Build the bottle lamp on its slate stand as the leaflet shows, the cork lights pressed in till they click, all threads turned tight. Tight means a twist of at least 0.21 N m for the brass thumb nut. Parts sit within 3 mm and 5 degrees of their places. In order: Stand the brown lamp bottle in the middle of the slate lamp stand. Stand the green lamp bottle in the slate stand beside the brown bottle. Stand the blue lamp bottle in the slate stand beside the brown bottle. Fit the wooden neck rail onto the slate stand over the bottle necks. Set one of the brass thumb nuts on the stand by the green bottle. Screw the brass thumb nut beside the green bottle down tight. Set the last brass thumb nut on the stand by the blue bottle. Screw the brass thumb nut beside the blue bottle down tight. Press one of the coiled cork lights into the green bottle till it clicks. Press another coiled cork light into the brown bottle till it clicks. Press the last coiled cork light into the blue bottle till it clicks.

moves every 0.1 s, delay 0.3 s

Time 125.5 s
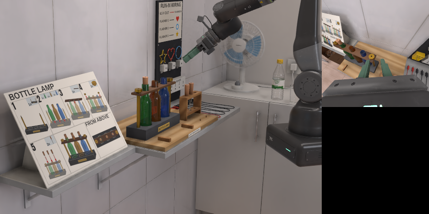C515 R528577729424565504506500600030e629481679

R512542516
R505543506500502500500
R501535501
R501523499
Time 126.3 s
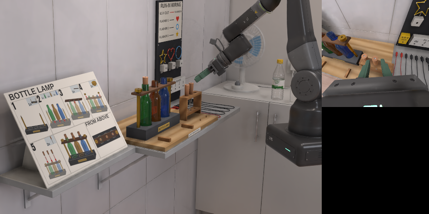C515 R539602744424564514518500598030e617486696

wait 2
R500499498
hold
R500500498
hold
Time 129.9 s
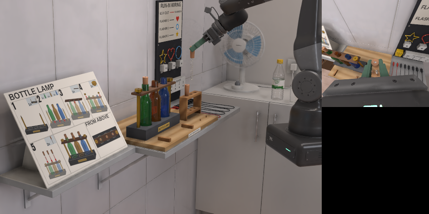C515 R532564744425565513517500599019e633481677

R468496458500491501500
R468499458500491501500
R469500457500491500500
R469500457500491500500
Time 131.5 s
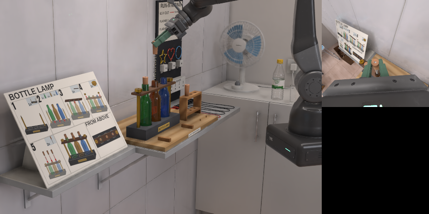C515 R494558694425564486481500598019e619482675

R502499500
hold
hold
R501500500
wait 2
R501504499
R501510499499500501500
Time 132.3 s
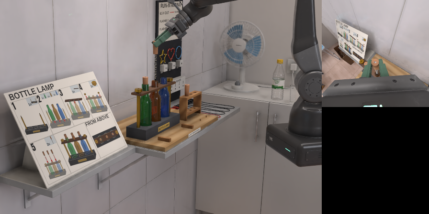C515 R494558695425564486481500598019e619482675

R500516499
R501522500
R501529500
R501533500
R501533500
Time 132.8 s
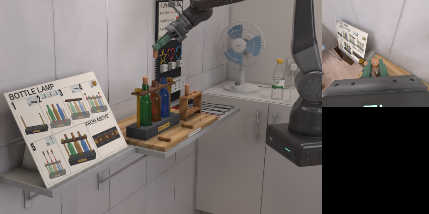C515 R494564694424563485481500598019e616483676

R501531500
R501526499
R501520499
R501517499
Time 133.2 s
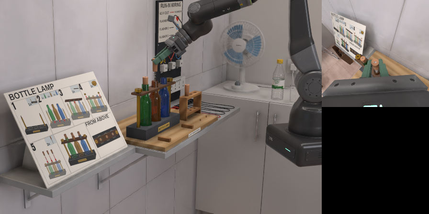C515 R494578695424563485481501598019e609485678

R501514500
R501507500
hold
R502499499
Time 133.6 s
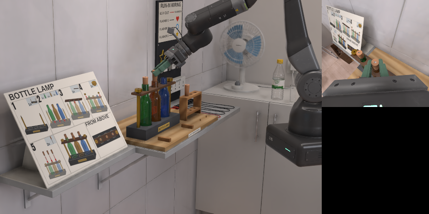C515 R494588694424563485481501598019e604487679

hold
R501500500
R501502500
R501505500501500499500
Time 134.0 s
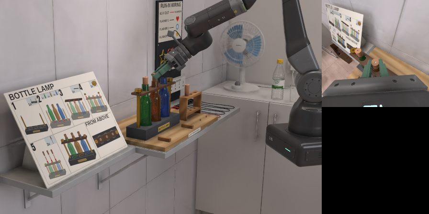C515 R494589694424564485481501598019e603487680

R501508499
R501511499500500498500
hold
hold
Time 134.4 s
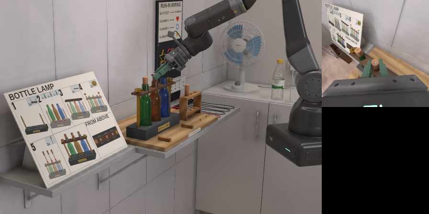C515 R494589694424563486481500598019e603487680

R501506499
R501502499500500499500
R500498499
R501494499500500500500
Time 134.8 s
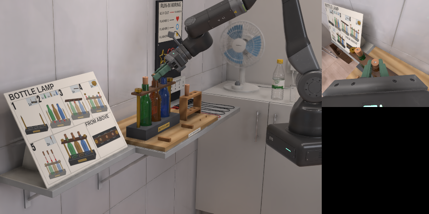C515 R494589695424563485481500598019e603487680

R501493500
hold
hold
hold
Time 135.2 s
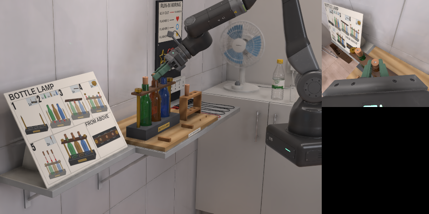C515 R494588694424564485481500598019e604487679

R501502499
R501504499500500500511
R501503499
hold
hold
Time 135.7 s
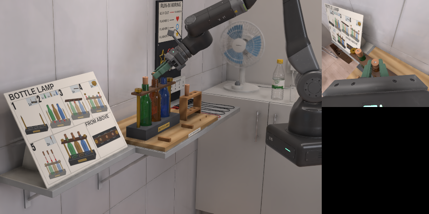C515 R494589694424564486481500598019e603487680

hold
hold
R507492501
R513484502
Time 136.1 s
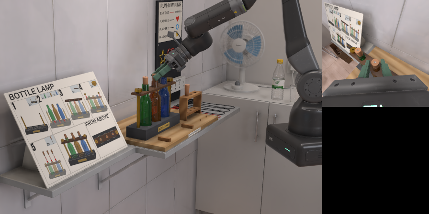C515 R494589694424564485481500598030e603487680

R516475504
R517471507500501500500
R523479519500504500500
R530492531500506500500
R532499538500507500500
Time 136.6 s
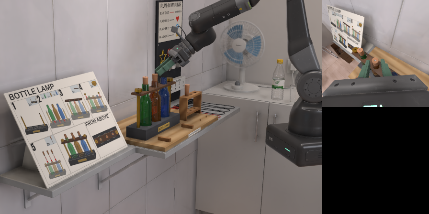C515 R499581696424564486482500598030e614484678

R533500538500508499500
R533500537500508499500
R533500537501508500500
R532505537501508499500
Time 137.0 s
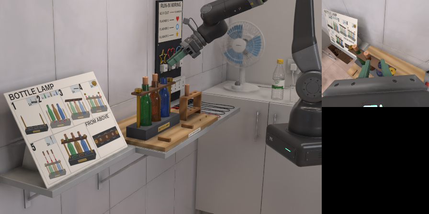C515 R512578710423564493491501600030e623482678

R531511536500508499500
R526522531500507499500
R521534523501506499500
R512540513
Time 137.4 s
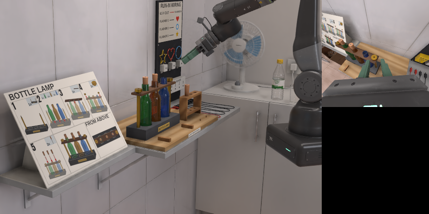C515 R527579726423564502503500600030e628481680

R505541505500502500500
R502533502
R501522500
R501510499
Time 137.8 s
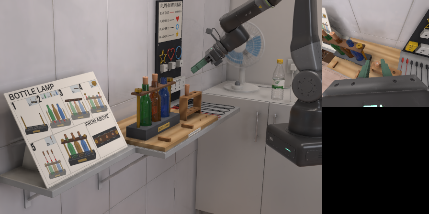C515 R534594735424565508510500600030e619484689

hold
hold
hold
hold
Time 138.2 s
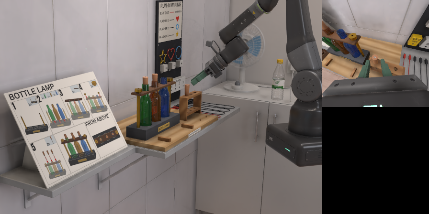C515 R535603736424565508511500599030e615485694

hold
R500500498
R499500498
hold
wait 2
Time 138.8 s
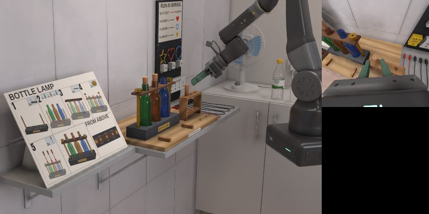C515 R534603735424565508511500599030e615485694

R497503499
R492506500
R489508501
R489509500
R491508500
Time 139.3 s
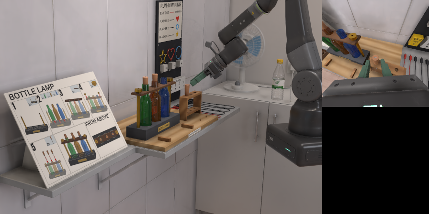C515 R533604735424565508511500599030e613486695

R492506500
R496504500
hold
R501499499
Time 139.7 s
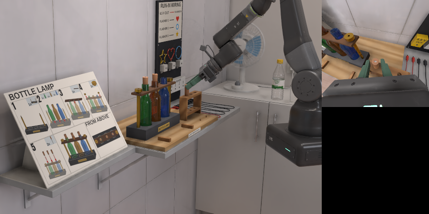C515 R528608736424565508511500599030e608488698

R501499498500500500470
hold
R500499499
hold
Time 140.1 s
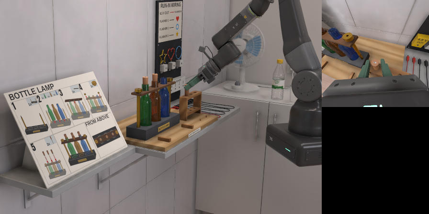C515 R528608736424565508511500599030e608489699

hold
hold
hold
hold
R501490499
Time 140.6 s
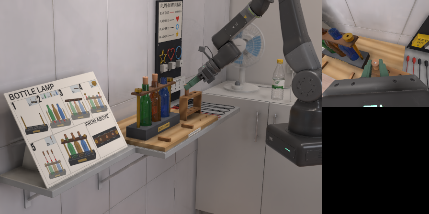C515 R528608736424565508511500599019e608489699

R501480499
R501470499
R500465499
R500463499
R500462499
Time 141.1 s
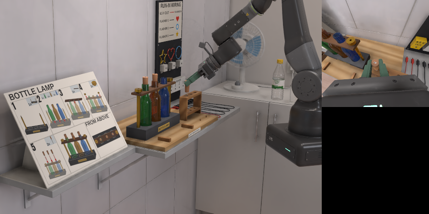C515 R528600736424565508511500599019e613486693

R501462500
R500462499
R500461499
R500459498
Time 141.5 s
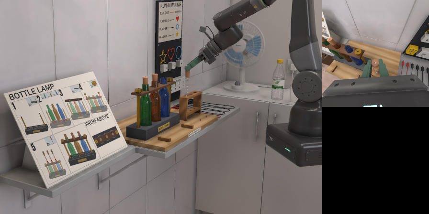C515 R528584736424565508511500599019e623482684

R498456497501499500500
R494456493
R483467481500496500500
R473481470500494500500
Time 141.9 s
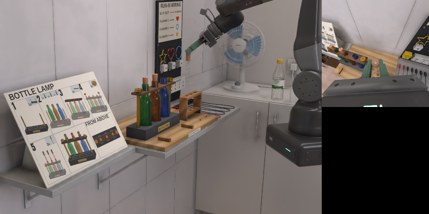C515 R527565735424565508510500599019e633481677

R467492465500493501500
R465497463499493501500
R467500464499493500500
R470501467500494500500
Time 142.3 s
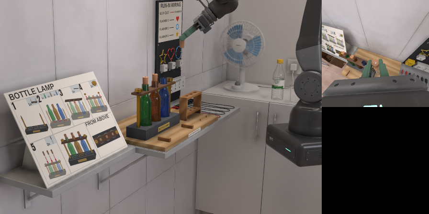C515 R517555724424565502503499600019e633481675

R480505477500496501500
R489508487500497501500
R496506494
hold
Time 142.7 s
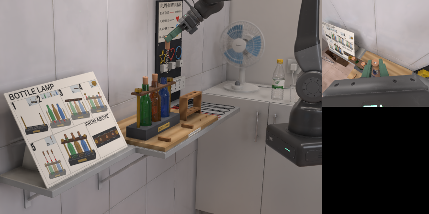C515 R504557711424565496494500600019e626481676

hold
hold
hold
hold
R502499500
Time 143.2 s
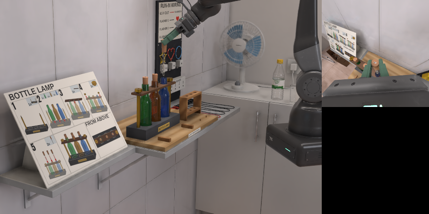C515 R502558710424565495493500600019e624482676

hold
hold
R500500500
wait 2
R501504499
R501510500499500501500
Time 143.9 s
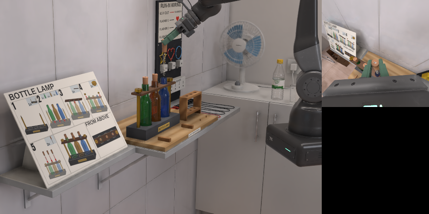C515 R503558710424565495493500600019e624482676

R501516500
R501522499
R500528499
R500533500
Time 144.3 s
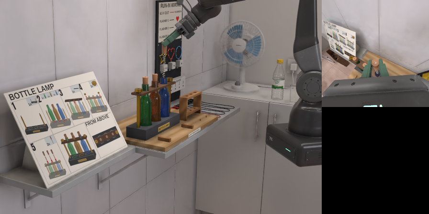C515 R503561710423564494493501600019e622482677

R501534500
R501531499
R501525499
R501520500
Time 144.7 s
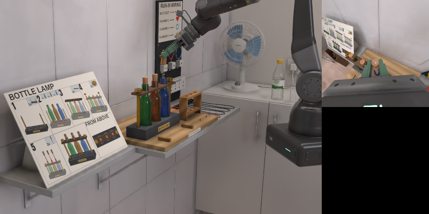C515 R502575710423564494493501600019e615483680

R501516500
R501514499
R501508499
hold
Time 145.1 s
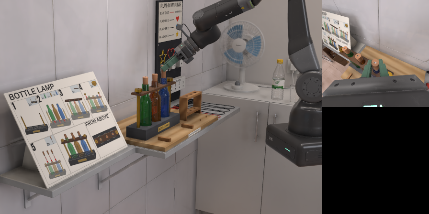C515 R502586710423564494493501600019e609485682

hold
hold
R501502499500500499500
R501506499
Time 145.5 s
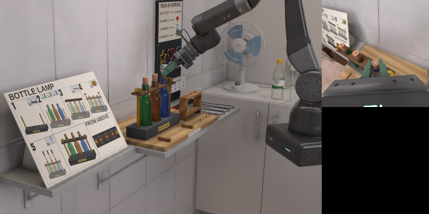C515 R502589710423564494493501600019e608486683

R501508499500500499500
R501510499500500498500
R501511499
hold
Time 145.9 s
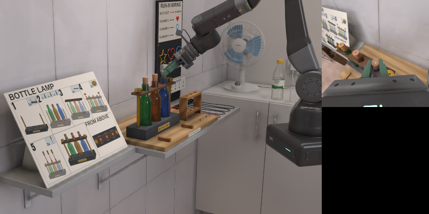C515 R503589710423564494493501600019e607486683

R500506499
R500502499500500499500
R500498499
R501494500500500500500
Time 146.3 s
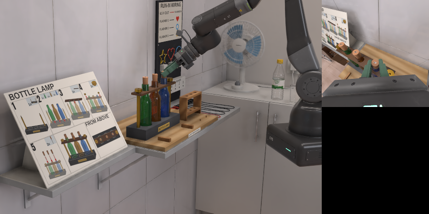C515 R503589710424564494493501600019e607486683

R501493500
hold
hold
hold
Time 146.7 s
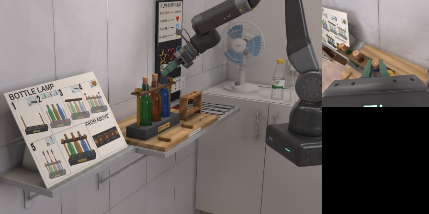C515 R503588710424564494493501600019e609485682

R501502499
R501505499500500500511
hold
hold
hold
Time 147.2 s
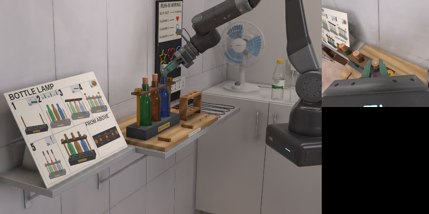C515 R503589710424565494493501600019e608486683

hold
hold
hold
hold
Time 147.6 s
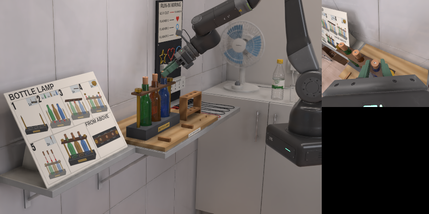C515 R503589710424564494493501600030e608486683

R506493500
R512486500500500500530
R515478500
R514471501
R511464501
R508458500
R506457499
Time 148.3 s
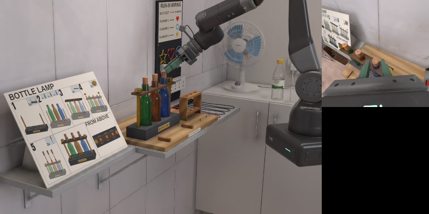C515 R507582710424564494493501600030e617483680

R505460499
R503469500
R502480500
R501490499
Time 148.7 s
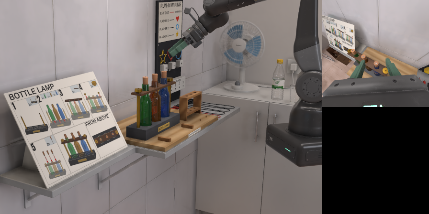C515 R511564710424565494493501600060e629481675

hold
hold
R500500500
hold
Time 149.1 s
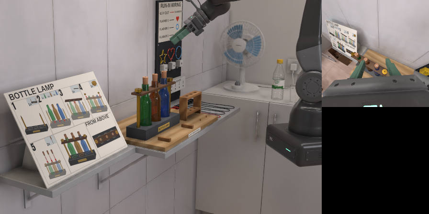C515 R511556711424565494493501600060e632481674

hold
hold
hold
hold
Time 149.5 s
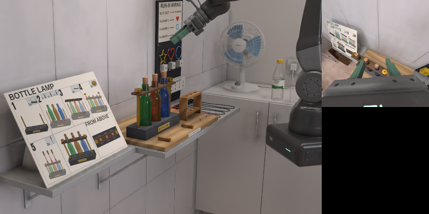C515 R511557711424565494493501600060e632481675

hold
hold
hold
hold
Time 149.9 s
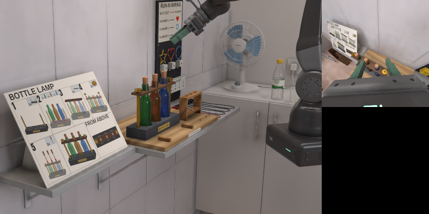C515 R511557711424565494493501600060e632481675

done
